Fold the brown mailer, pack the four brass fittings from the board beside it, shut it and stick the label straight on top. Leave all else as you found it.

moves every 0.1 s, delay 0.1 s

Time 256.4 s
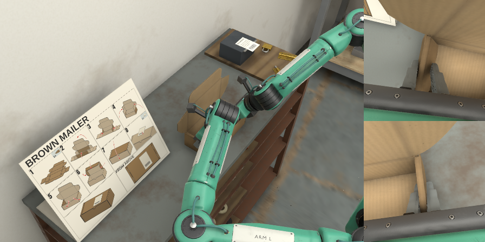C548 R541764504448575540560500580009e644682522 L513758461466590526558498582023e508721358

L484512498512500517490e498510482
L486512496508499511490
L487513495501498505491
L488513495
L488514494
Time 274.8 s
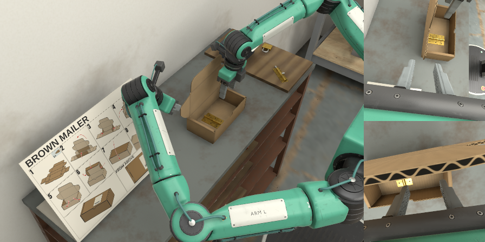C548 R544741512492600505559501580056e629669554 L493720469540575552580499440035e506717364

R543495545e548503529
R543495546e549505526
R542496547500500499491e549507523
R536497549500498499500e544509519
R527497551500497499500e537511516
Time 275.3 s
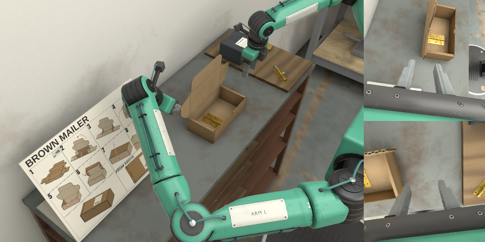C548 R565739538493600505558500581047e656672568 L493720469540575553580499440035e506717363

R515497555500495499500e525513512
R506498558499493498500e513513508
R500499560499491498500
R497499561500491499500
R496498561500491499500
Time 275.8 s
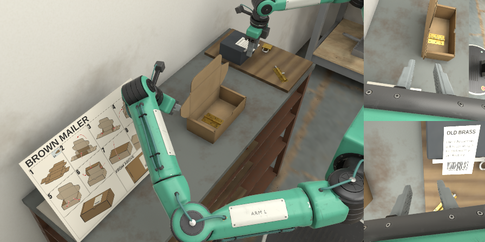C548 R567738570494600502547500588047e664679573 L493720469540575552580499440035e506717363

R496498561500491498500e486510501
R496498561500490498500e481508499
R495498561500490499500e476510498
R495498561500491499500e470513497
R495499560501491499500e462515495
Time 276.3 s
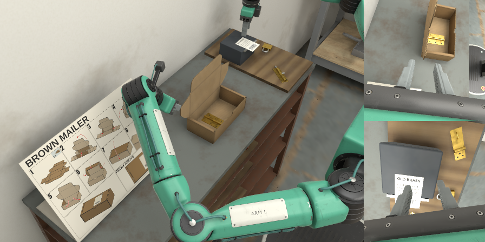C548 R565738601497600500532501595047e657683573 L493720469540575552580499440035e506717363

R495502556501491499500e456517491
R496507548501493499500e452521488
R497520530501495500500e466522492
R499534512e484521499
R500542503e495521503
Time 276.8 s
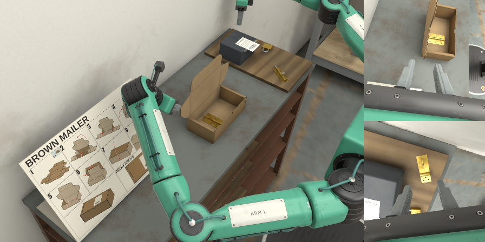C548 R562744625499600499519501598047e639692569 L492720469540575552580499440035e506717363

R501541500501500500500
R500525499
R501508499
hold
R501498498
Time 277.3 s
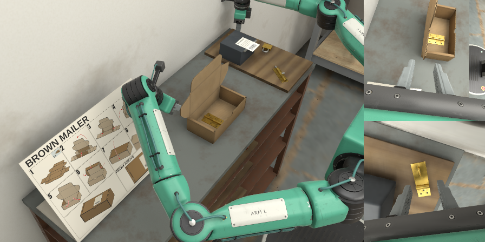C548 R562758625499600500519500598047e640699571 L493720469540575552580499440035e506717363

hold
hold
R500500499
R500502499
R499504498
R499505498
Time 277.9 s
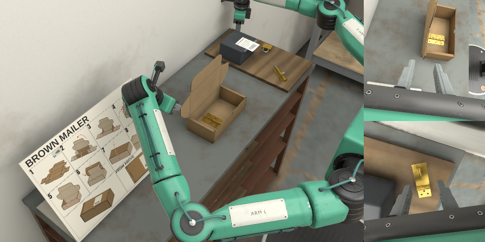C548 R561759625499600500519500598047e639700571 L493720469540575552580499440035e506717363

R500505499
R501504499
R502504499
R502505499
R501505499
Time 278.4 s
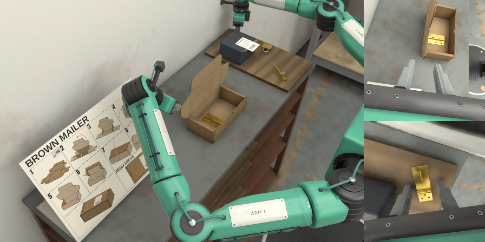C548 R561762625499600500519500598047e639701571 L493720469540575552580499440035e506717363

R501505499
R501505499
R501505499
R501499499
hold
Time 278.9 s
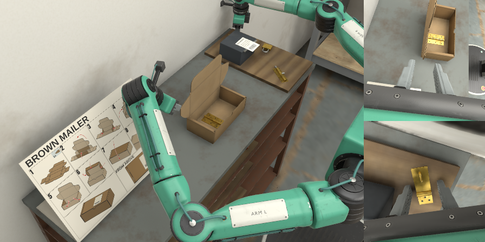C548 R561764625499600500519500598047e638703571 L493720469540575553580499440035e506717363

hold
hold
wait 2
R502500500500500500460
R502500500500500500460
R501501499500500500467
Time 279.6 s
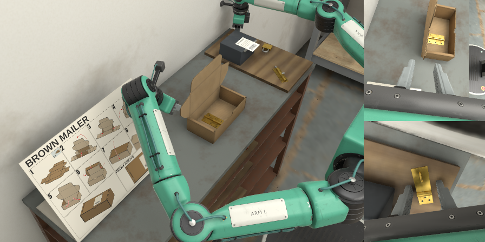C548 R561764625499600500519500598033e639703571 L493720469540575552580499440035e506717363

hold
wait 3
R501491498
R501478498
R501458499
R501446497
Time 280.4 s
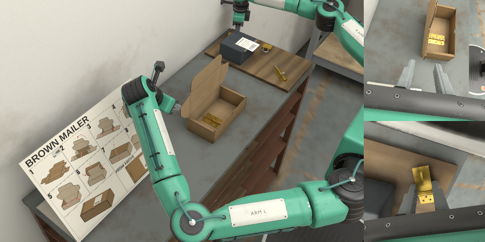C548 R561760625499600500519500598027e639701571 L493720469540575552580499440035e506717363

R502446490500501500500e498475493
R503457480501503500500e509474498
R505475465501506500500e525478504
R506492451500508501500
R506500442500508502500
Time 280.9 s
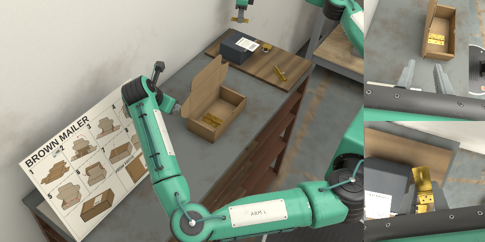C548 R562737616499600502524499597027e645687571 L493720469540575552580499440035e506718363

R506501438500509502500
R506501437499509501500e521491502
R506501437499509502500e515490500
R505501436500510502500e510491499
R506502437500510501500e505492498
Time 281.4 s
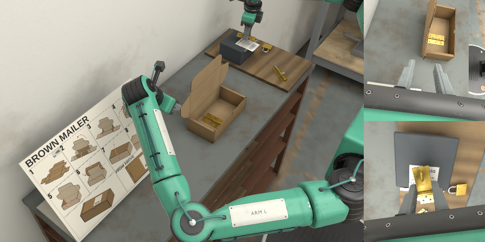C548 R566737584496600503540499592027e661681574 L493720469540575552580499440035e506717363

R506501437500509501500e500490496
R505501437500509501500e496490495
R500501438500509502500e487490493
R493502441500507501500e478489491
R482502445499505501500e465490487
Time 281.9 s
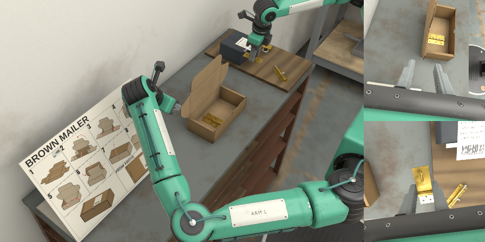C548 R568739547493600506556499583027e659674570 L493720469540575552580499440035e506718364

R471502449e455492483
R463502452500501500500e449495480
R460502453e446497476
R459502453500500501500e447499472
R459502454e450501470
